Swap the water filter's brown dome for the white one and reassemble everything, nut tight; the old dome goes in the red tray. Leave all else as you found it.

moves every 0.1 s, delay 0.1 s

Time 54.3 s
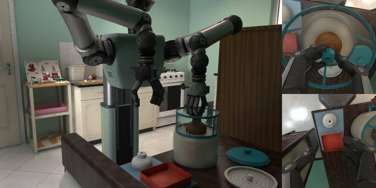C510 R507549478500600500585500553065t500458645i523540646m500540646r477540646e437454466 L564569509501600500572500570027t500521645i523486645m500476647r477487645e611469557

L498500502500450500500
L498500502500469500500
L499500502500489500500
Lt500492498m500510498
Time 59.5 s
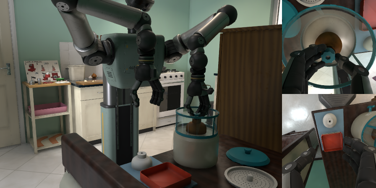C510 R507549478500600500585500553065t500458645i523540646m500540646r477540646e437454466 L562569509500600500411500455027t500521644i523486644m500476647r477486644e605458557

L501499503499447500500r500501500
L501499503499448500500
L500499503500448500500e505507499
L500499504500448500500
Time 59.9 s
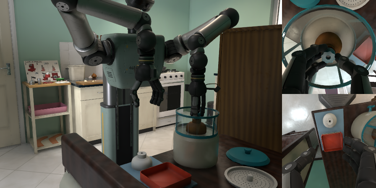C510 R507549478500600500585500553065t500458645i523540646m500540646r477540646e437454466 L562569508500600500470500405027t500521645i523488644m500476647r477488644e607461557

L500499504500448500500
L500499504500448501500t500487495i500499500m500513496r500499500e504507500
L499499504500448501500e503506500
L499499505500448500500e504507500
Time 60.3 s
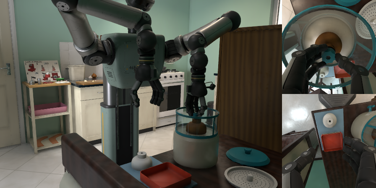C510 R507549478500600500585500553065t500458645i523540646m500540646r477540646e437453466 L563569508500600500547500411027t500521645i523488644m500477647r477488644e609464557

L499499505500447500500m500512497e503508499
L498499504500448500500t500484495i500501500r500501501e504508499
L498499504500448500500t500484494r500501500e504508499
L498499504500448501500m500512496e503507499
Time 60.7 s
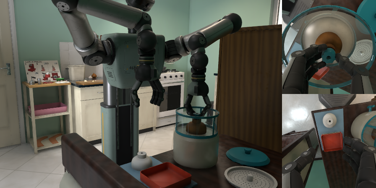C510 R507549478500600500585500553065t500458645i523540646m500540646r477540646e437454466 L563569508501600500596499471027t500522645i523487644m500477647r477487644e611467557

L498499504500448501500e502507499
L497499504500448500500t500486495e502507498
L496499503500448500500i500499500r500499500e498497499
L497499502500448501500t500488496e497495499
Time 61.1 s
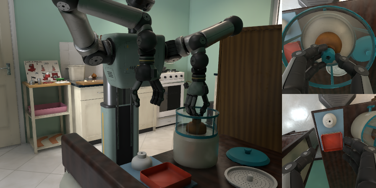C510 R507549478500600500585500553065t500458645i523540646m500540646r477540646e437453466 L563569509501600500587500548027t500521644i523488644m500476647r477488644e612470557

L497499502500448501500
L497499501500452500500
L497497501500470500500e500502499
L497494501499490500500
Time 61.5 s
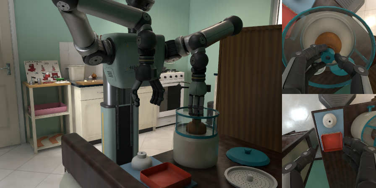C510 R507549479500600500585500553065t500458645i523540646m500540646r477540646e437453466 L563569509500600500529499596027t500520644i523487644m500476647r477487644e612470557

Lt500488496i500501500m500515496r500501500
hold
hold
L498488500t500490497r500500501
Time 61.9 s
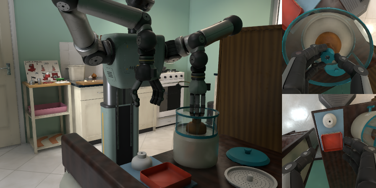C510 R507549479500600500585500553065t500458645i523540646m500540646r477540646e437454466 L563567509501600500520500598027t500519644i523487645m500475647r477488644e612469557

R501500502 L500478500r500499501e496481508
R509500506 L506473501t500492497m500513496e495474514
R519500512 L515473502t500493498i500499500m500512497r500499500e499480518
R531501518 L530480502t500494498r500498500e507491522
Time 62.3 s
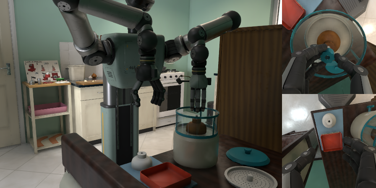C510 R509550479500600500585500553065t500458645i523540646m500540646r477540646e439453466 L564560509501600500520500598027t500519644i523487645m500475647r477487645e610462561

R539501521 L543489502m500511497e512500524
R542502523 L549494503t500495499i500498501m500513497e513503525
R542502524 L550494503t500494498m500514496e511504523
R541501525 L550493502500500500500t500493497i500499500e509504520
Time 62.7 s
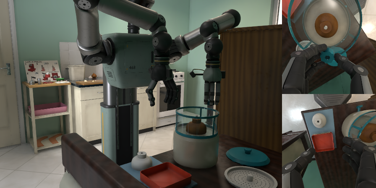C510 R524551488500600500585500553065t500458645i523540646m500540646r477540646e457452468 L581554509500600500520500598027t500520645i523486645m500475648r477485645e615460572

R541501524 L550493502t500492497i500501500r500501500e508504517
R541501523 L549494502t500492498i500501500e506503513
R540502523 L549495502t500491497m500514496e504502509
R539502522 L548494502i500501500r500501500
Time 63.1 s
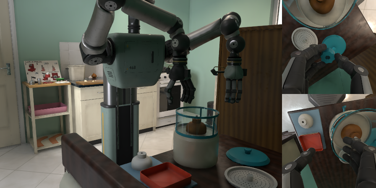C510 R543551498500600500585500553065t500458645i523540646m500540646r477540646e477452474 L604551510499600500520500598027t500520645i523486645m500476647r477486645e619462581

R536502520 L545494502m500513496
R527501516 L535495501t500492498m500512497
R519500512 L524496501t500493498i500499500r500499500
R509499506 L511497500t500494498m500511497
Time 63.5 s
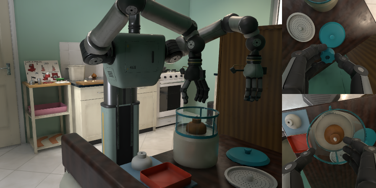C510 R560553507500600500585500553065t500458645i523540646m500540646r477540646e492455483 L624550511499600500520500598027t500520645i523487645m500475647r477487645e620463584

hold
Lt500495498
Lt500494498m500513496
Lt500493498
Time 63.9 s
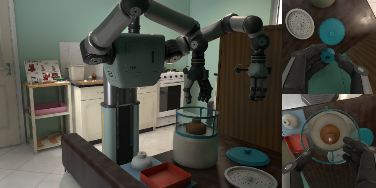C510 R562553508500600500585500553065t500458645i523540646m500540646r477540646e494455484 L627549511500600500521500598027t500520645i523486645m500475648r477486645e620463584

Lt500492498i500501500m500514496
R498499501 L498499501t500491497r500501500
L497499501
hold
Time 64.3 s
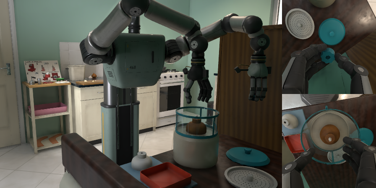C510 R562553509500600500584500553065t500458645i523540646m500540646r477540646e494455484 L627549511500600500520500598027t500521645i523486645m500476647r477486645e620463584

R498499500 Lt500492498m500512497
hold
Lt500493498i500499500m500511497r500499500
R499507500 Lt500494498
R499521499e507510499 Lt500495498i500498500m500511497r500498500
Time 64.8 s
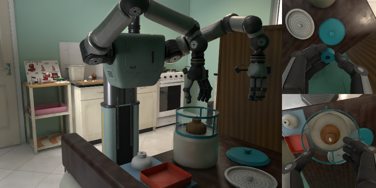C510 R562552509500600500585500553065t500458645i523540646m500540646r477540646e494455484 L627549511500600500520500598027t500520645i523486645m500475647r477486645e620463584

R500533498 L498499500t500496499
R500541499 Lt500495498m500513496
R500538499 Lt500492498i500501500r500501500
R499529500 Lt500490497i500502500m500514496r500502500
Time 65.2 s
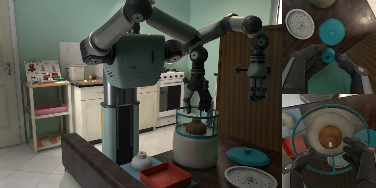C510 R563566508500600500584500553065t500458645i523540646m500540646r477540646e498463482 L627549511500600500520500598027t500521645i523485645m500476647r477485645e620463584

R498518501 Lt500488496i500503499
R498507501 Lt500489497
Lt500491497i500501500m500512497
Lt500493498i500499501r500499500
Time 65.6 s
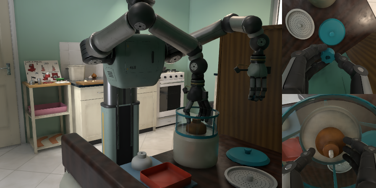C510 R563575508500600500585500553065t500458645i523540646m500540646r477540646e500468481 L627549511500600500520500598027t500520645i523487645m500476647r477486645e620463584

Lt500494498i500498501m500511497
Rt500512500m500493500 Lt500496499i500498501r500498501
Rm500492500 Lt500497499m500510498r500498501
Rt500512500m500491499 Li500498500
